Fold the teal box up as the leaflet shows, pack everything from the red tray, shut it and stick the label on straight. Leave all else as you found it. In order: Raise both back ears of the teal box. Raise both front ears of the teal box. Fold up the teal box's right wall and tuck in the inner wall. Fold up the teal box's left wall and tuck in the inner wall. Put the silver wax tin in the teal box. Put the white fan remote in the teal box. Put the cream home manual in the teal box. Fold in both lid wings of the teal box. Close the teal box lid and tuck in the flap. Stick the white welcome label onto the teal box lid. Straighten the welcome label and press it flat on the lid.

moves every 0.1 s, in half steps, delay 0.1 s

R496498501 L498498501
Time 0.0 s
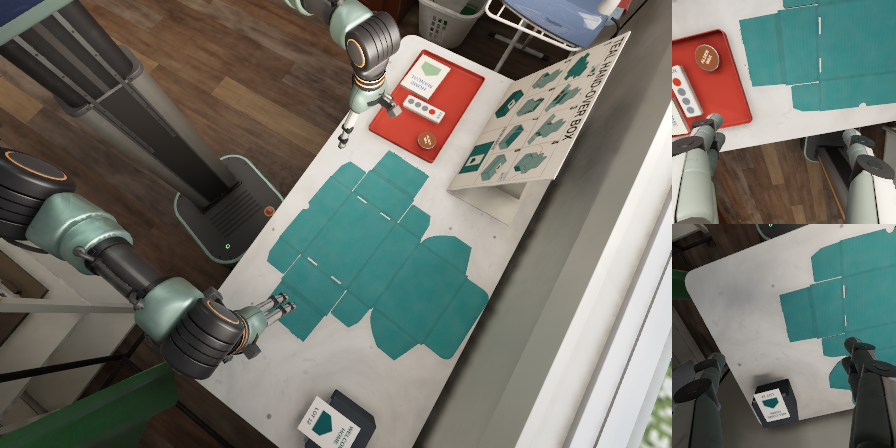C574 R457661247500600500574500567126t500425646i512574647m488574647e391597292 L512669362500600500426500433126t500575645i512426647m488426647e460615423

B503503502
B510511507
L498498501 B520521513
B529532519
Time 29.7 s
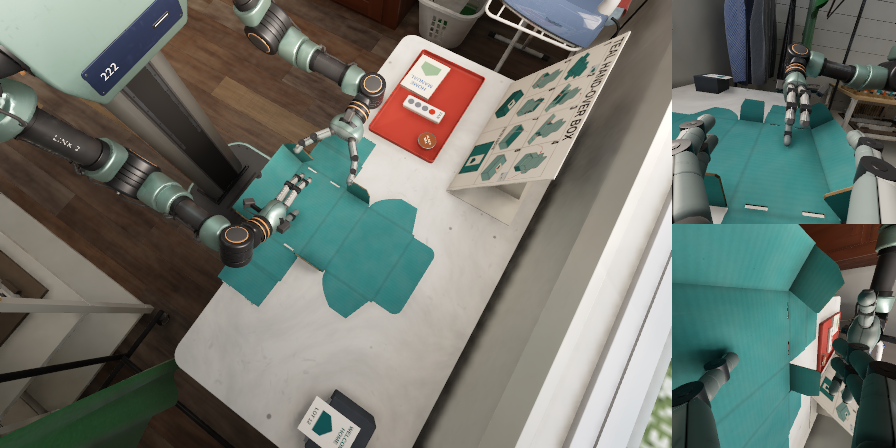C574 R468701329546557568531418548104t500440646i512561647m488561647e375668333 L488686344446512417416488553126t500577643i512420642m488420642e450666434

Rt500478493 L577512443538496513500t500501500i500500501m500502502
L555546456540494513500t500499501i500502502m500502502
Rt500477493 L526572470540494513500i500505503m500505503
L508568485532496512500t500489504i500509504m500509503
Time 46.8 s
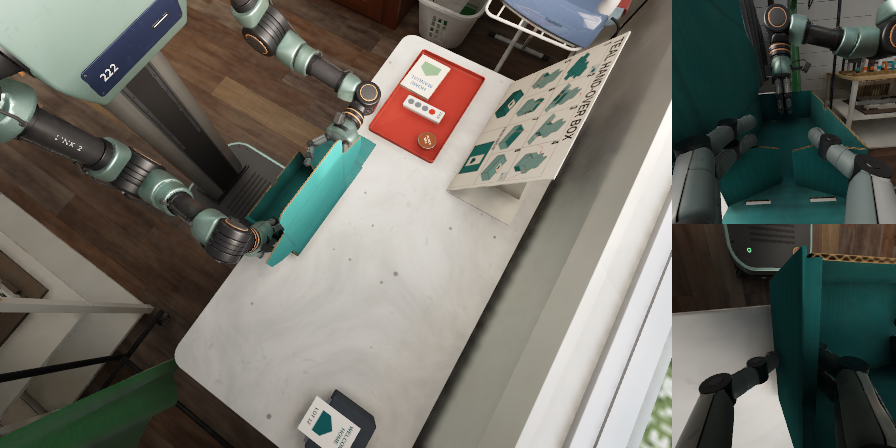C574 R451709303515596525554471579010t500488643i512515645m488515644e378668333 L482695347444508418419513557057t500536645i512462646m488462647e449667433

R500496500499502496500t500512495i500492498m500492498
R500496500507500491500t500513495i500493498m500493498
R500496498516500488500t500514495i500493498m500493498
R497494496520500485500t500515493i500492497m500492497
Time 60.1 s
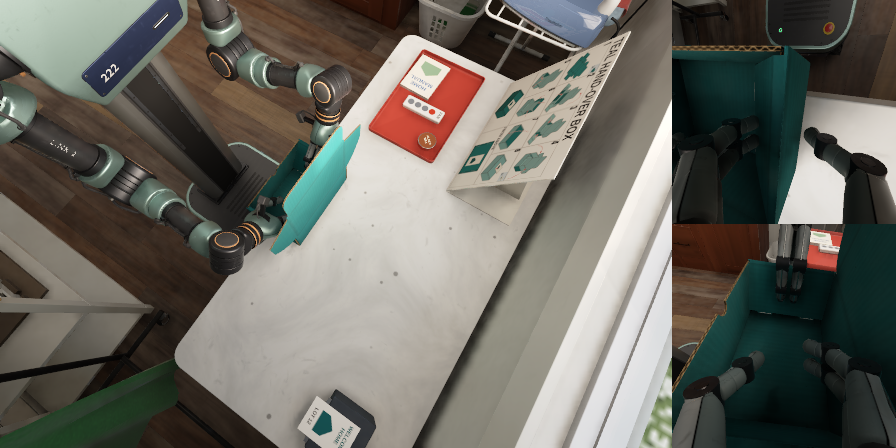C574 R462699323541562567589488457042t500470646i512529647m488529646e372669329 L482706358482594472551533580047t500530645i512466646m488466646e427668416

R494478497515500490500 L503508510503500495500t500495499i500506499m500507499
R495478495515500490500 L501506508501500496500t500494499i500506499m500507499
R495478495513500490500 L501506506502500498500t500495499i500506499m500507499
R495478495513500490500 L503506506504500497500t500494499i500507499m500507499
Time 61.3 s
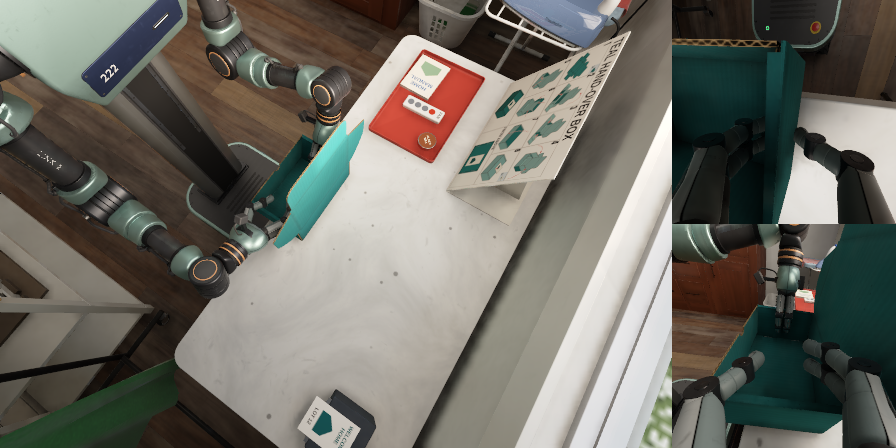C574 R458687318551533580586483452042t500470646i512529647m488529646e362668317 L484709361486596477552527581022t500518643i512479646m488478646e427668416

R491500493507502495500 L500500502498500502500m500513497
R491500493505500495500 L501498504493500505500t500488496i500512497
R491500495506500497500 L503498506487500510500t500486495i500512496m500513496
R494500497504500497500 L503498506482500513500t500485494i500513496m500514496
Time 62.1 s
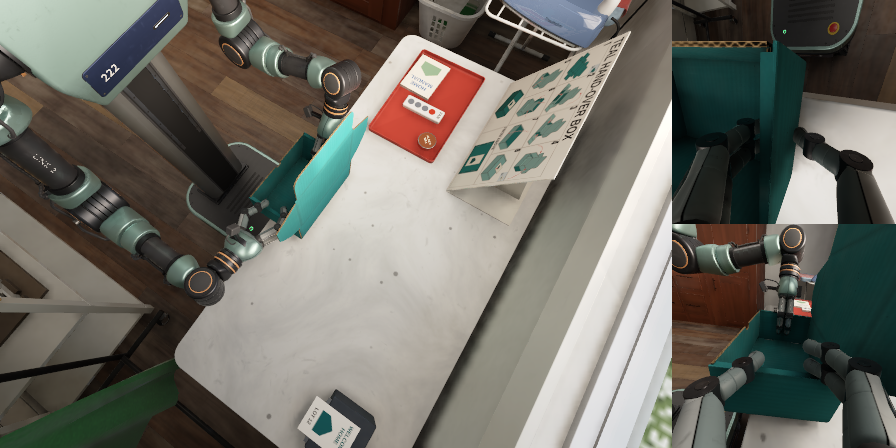C574 R455688316553523581585483450042t500470646i512529647m488529646e359668314 L485708362477590464548543576020t500517644i512480646m488480646e434669427

Lt500481492i500517493m500518493
hold
Lt500481491i500519492m500520492
hold
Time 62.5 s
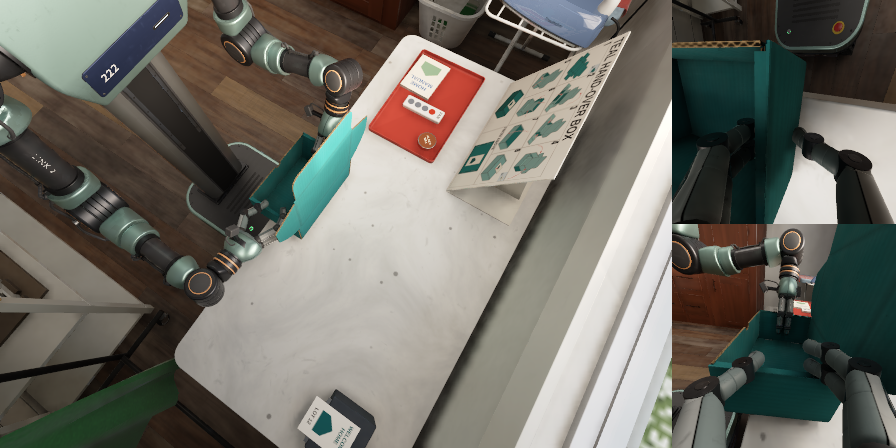C574 R455688315553523581585482450042t500470646i512529647m488529646e358667313 L485708362476589462548545576019t500516644i512480646m488480646e434669428

R496498503 Lt500479491i500520492m500521492
hold
hold
hold
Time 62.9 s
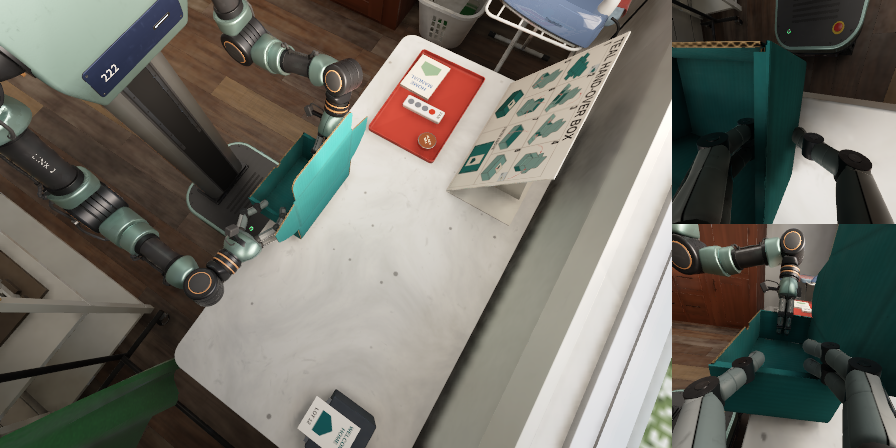C574 R454687316553523581585482450042t500470646i512529647m488529646e358667314 L485708362476589462548545576018t500516643i512481646m488481646e434669428

R498500502
hold
hold
L498498500504500497500t500487495i500511496m500512496
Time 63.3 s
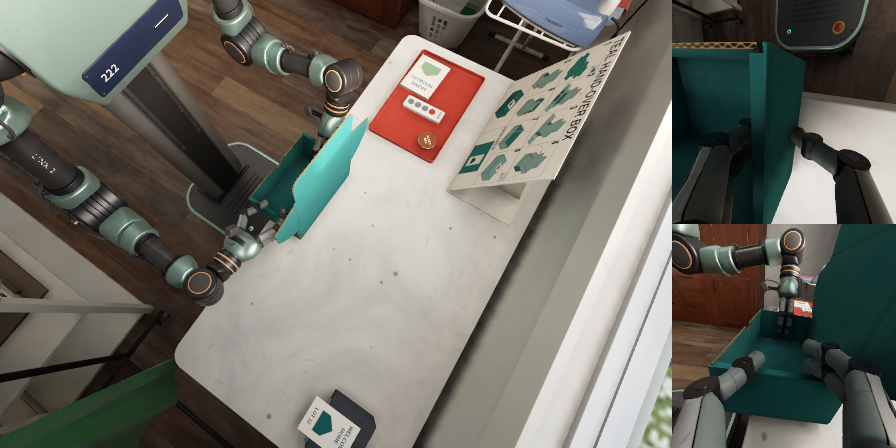C574 R454688316553523581585482450042t500470646i512529647m488529646e358668314 L485708362476589462548545576016t500515644i512483646m488482646e434669428

L498496500509500493500t500498499i500502499m500502499
L498500498516500488500t500501500i500499500m500499500
L495506497522500485500t500499500i500502500m500503499
L495506497520500487500t500488496i500511497m500512496
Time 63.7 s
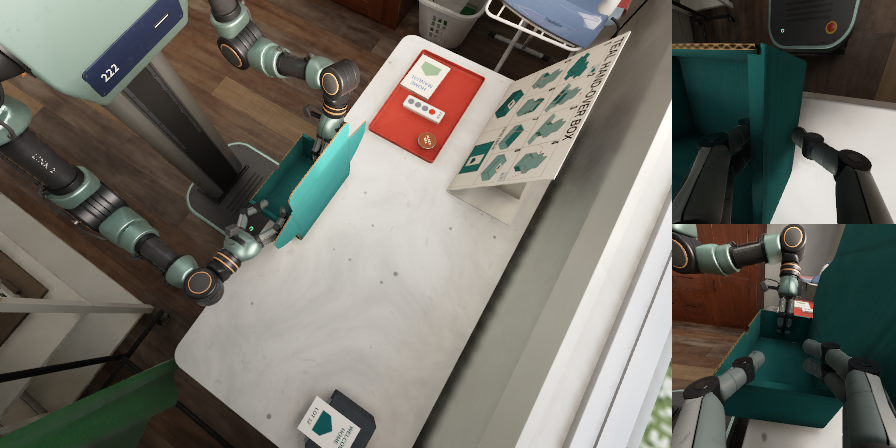C574 R454688316553523581585482450042t500470646i512529647m488529646e358668314 L485708362480593468550538578019t500517644i512481646m488480647e431669424

L496504499513500490500t500479490i500518493m500519493
Lt500476488i500520492m500521492
L498502502500500500500
Li500518493
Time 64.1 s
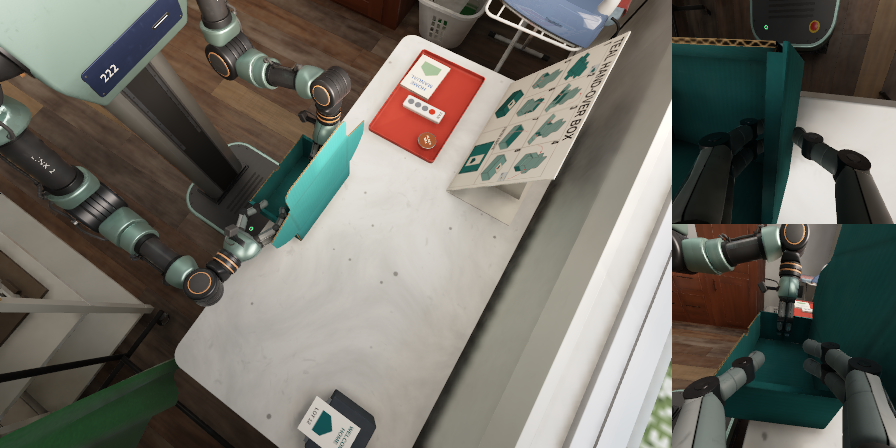C574 R454688316553523581585482450042t500470646i512529647m488529646e358667314 L485709361487597478552526581015t500515644i512484645m488483646e426668416

L498502500
Lm500518493
hold
L498500502498500502500
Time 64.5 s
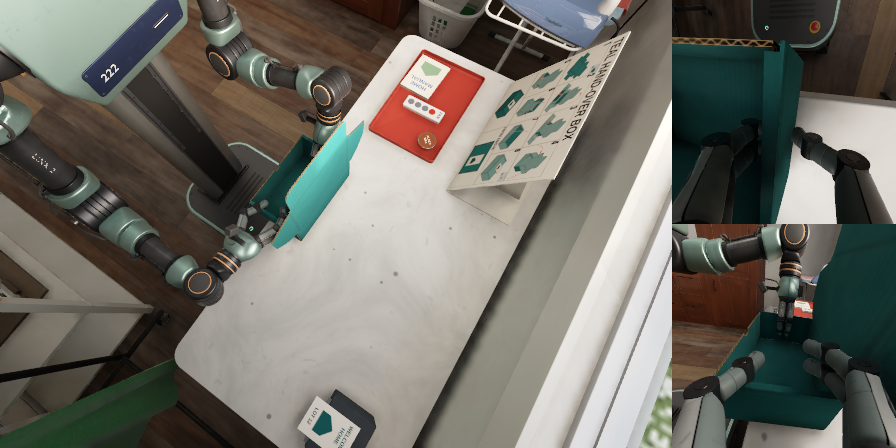C574 R454688316553523581585482450042t500470646i512529647m488529646e358668314 L485709361487596477552526581013t500515644i512485645m488484646e426668416

L501498504493500507500
L501498506487500510500
L503496506481500511500
L501496506482500513500
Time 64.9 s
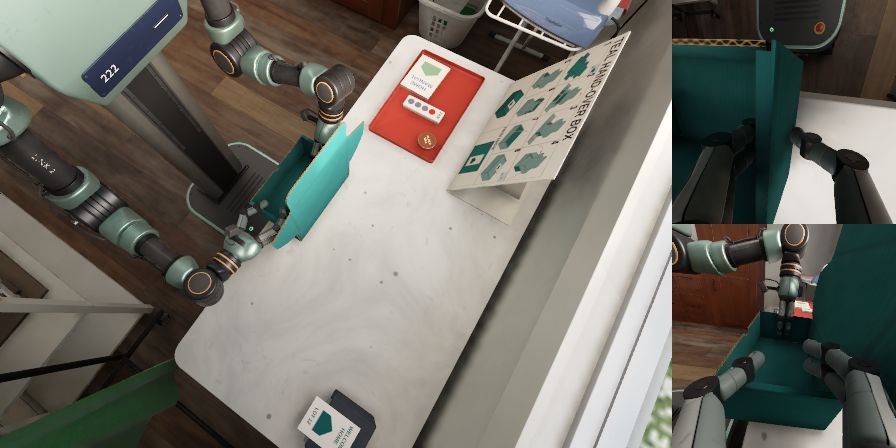C574 R454688316553523581585482450042t500470646i512529647m488529646e358668314 L485708361483595473551532580011t500513643i512486645m488485645e429669420

L501494506482500513500t500479489i500517493m500518493
hold
hold
R498498500 L498498500498500500500
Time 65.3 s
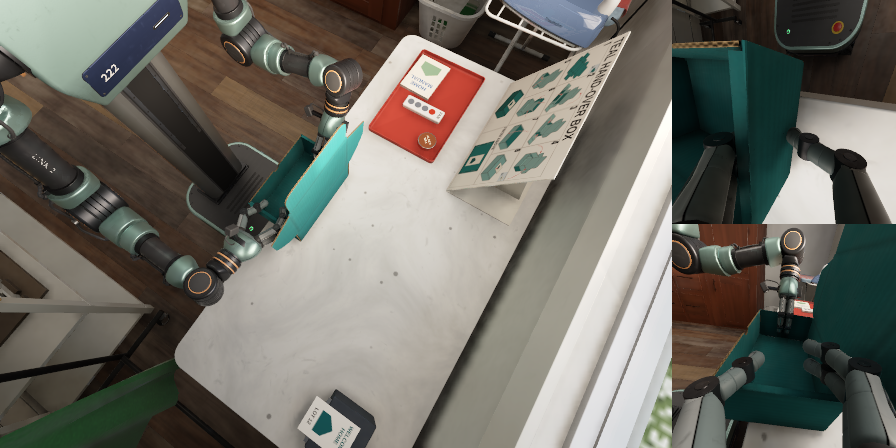C574 R454688316553523581585482450042t500470646i512529647m488529646e358668314 L485708362476590462548545576006t500510642i512488645m488487645e434669428

hold
hold
hold
Li500516493m500517492
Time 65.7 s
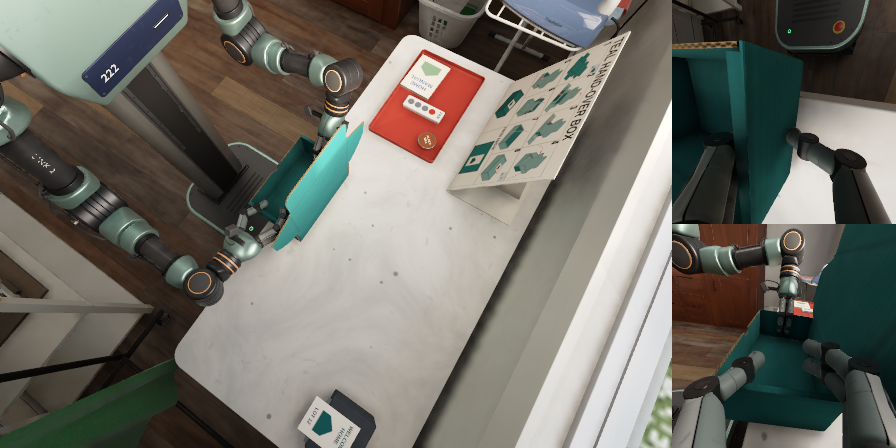C574 R454688316553523581585482450042t500470646i512529647m488529646e358668314 L485708362476589462548545575005t500510642i512488645m488487645e434669429

hold
R500506502 Lt500485493i500514494m500514494
R500520502498500500500 Lt500488495i500511496m500512495
R502528502 Lt500490496i500510496m500511496
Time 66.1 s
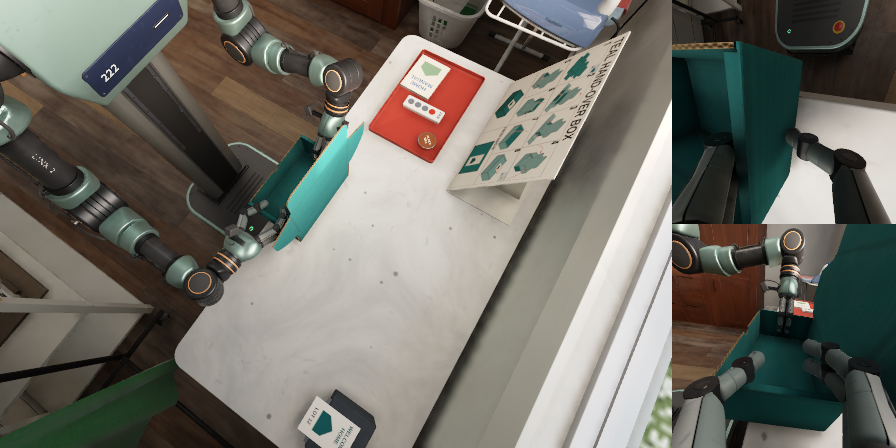C574 R454688316553523581585482450042t500470646i512529647m488529646e358668314 L485708362476589462548545575005t500510642i512488645m488487645e434669429

R502528500498500502500 Lt500491497i500509497m500510497
R502520500 L498502500t500492497i500508497m500509497
L498510500500500500500
R498506500 L498518498t500492497i500507497m500508497
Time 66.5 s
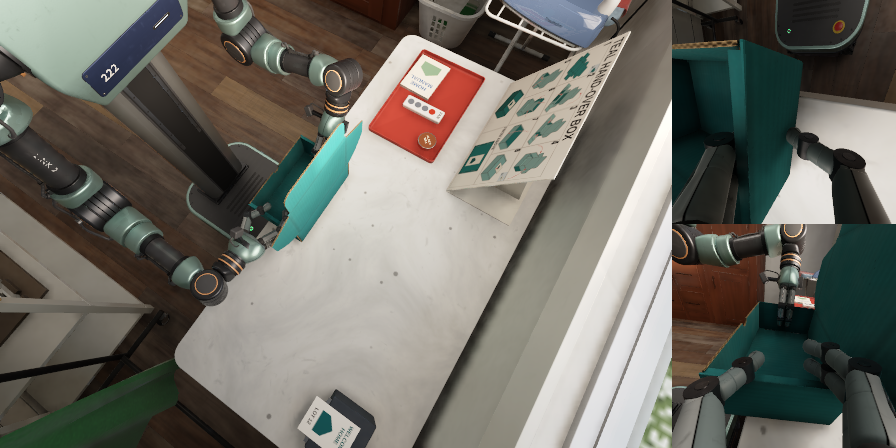C574 R455693316553524581585482450043t500470646i512529647m488529646e360668314 L485708362476589462548545575006t500510643i512488645m488487646e434669429

R498510500 L498520498502500500500t500493497
R498512498 L498522498t500494498
R500516498 L498528498t500496499i500508497
R500518498 L498532498
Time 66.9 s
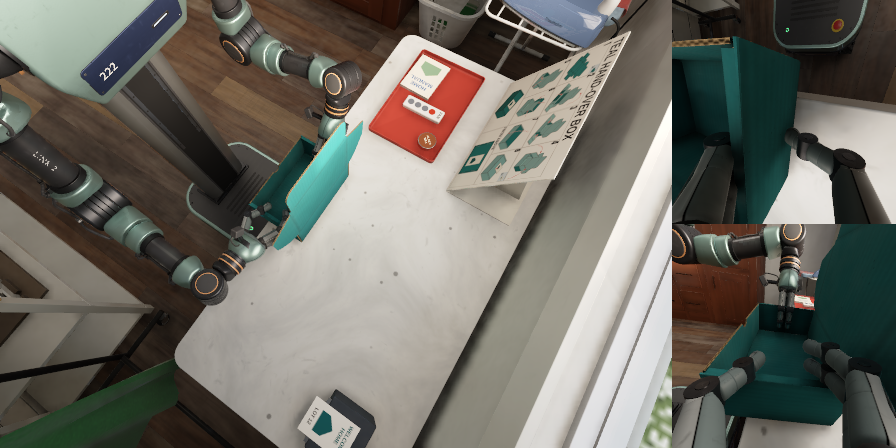C574 R455693316553524581585483450041t500471645i512529647m488529646e361667314 L485710362477590462548544576004t500508641i512487645m488486646e434669428

R500522498 L496538499t500496500i500507498m500508497
R500522498 L496540499502500502500
Rt500497500 Lt500498501
Rt500496501
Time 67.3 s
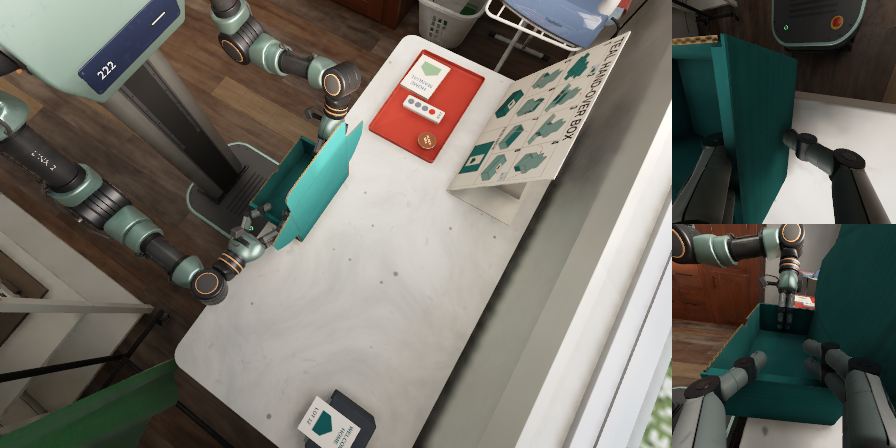C574 R455694316553524581585483450040t500472645i512529647m488529646e361667314 L485711362478590462549544575004t500506639i512485646m488485646e434669428

L495536497
Rt500495501
Rt500495501
hold
R499516494t500494501 L495526497t500497501i500510497m500510497
R495506491 L499508494501502506500m500511497
R492492485t500494501 L501490490499502506500t500496500
